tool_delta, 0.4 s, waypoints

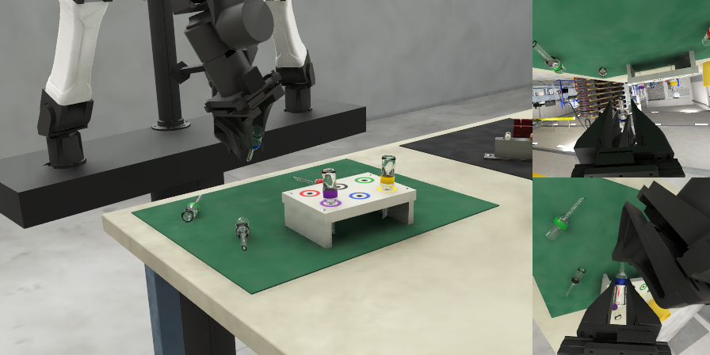R -32 237 950, 42 90 13, 72 -42 56, 19. L -39 266 985, 28 41 -87, 96 -5 29, 32. Camera 359, -1 30 95, 100 5 0

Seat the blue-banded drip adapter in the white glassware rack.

R490503505505493498496 L501504488500500500500
